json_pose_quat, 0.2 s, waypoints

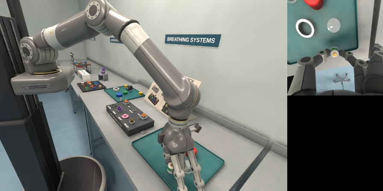R 567 -482 66, 1 -4 -100, 7 -100 4, 23, tips 0 -26 175, 30 114 166, 0 21 177, -30 114 165. Base. Camera 355 -786 487, 26 88 -39, 96 -27 4
{"arm": {"position": [0.567, -0.482, 0.066], "rotation": [0.018, 0.999, 0.036, 0.003], "gripper": 0.023, "thumb": [0.000, -0.026, 0.175], "index": [0.030, 0.114, 0.166], "middle": [0.000, 0.021, 0.177], "ring": [-0.030, 0.114, 0.165]}, "base": [0.000, 0.000, 0.000]}

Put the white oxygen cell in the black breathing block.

{"arm": {"position": [0.553, -0.436, 0.085], "rotation": [0.019, 1.000, 0.022, 0.001], "gripper": 0.008, "thumb": [0.000, -0.019, 0.174], "index": [0.030, 0.106, 0.171], "middle": [0.000, 0.011, 0.174], "ring": [-0.030, 0.106, 0.170]}}
